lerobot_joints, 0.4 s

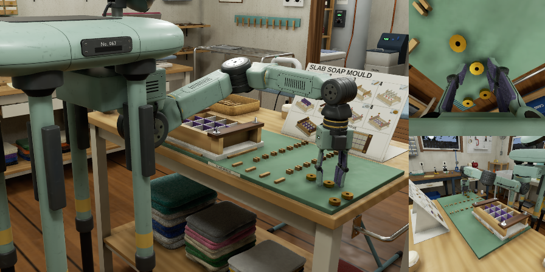R joints 6 108 88 95 72 90 -149, 525 -428 879, 0 0 -100, 74 -68 0, 43. Torso joints 584. Base. Camera -531 -917 1354, 71 64 -31, 67 -74 1
{"j1.pos": 5.6, "j2.pos": 108.1, "j3.pos": 88.4, "j4.pos": 95.5, "j5.pos": 71.9, "j6.pos": 89.9, "j7.pos": -148.7, "grip.pos": 36, "t1.pos": 583.6, "forward.pos": 0.0, "left.pos": 0.0, "turn_left.pos": 0.0}

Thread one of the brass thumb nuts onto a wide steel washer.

{"j1.pos": 5.6, "j2.pos": 107.8, "j3.pos": 88.7, "j4.pos": 95.7, "j5.pos": 72.2, "j6.pos": 89.5, "j7.pos": -148.7, "grip.pos": 16, "t1.pos": 583.7, "forward.pos": -0.1, "left.pos": -0.1, "turn_left.pos": 0.0}
